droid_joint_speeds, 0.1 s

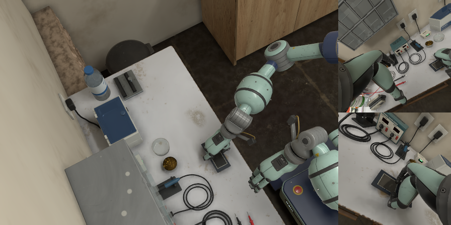R joints 32 42 -36 102 30 -72 37, 586 -269 9, 0 0 -100, 100 0 0, 16, tips 17 25 107, 17 68 108, 6 43 73, -10 40 66. L joints 93 11 -78 103 57 -101 85, 519 -61 263, 0 0 -100, -100 0 0, 96, tips 15 12 123, 21 -106 124, 4 -106 125, -13 -107 122. Torso joints 307. Camera 816 204 1516, -9 -43 -90, -88 45 -13

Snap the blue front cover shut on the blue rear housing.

[0.01, 0.02, 0.01, 0.04, 0.02, -0.04, 0.00, 0.82, 0.000, 0.000, 0.000, 0.000, 0.000, 0.000, 0.000, 0.000, 0.000, 0.000, 0.000, 0.000, 0.00, 0.00, 0.00, 0.00, 0.00, 0.00, 0.00, 0.00, 0.000, 0.000, 0.000, 0.000, 0.000, 0.000, 0.000, 0.000, 0.000, 0.000, 0.000, 0.000, 0.000]
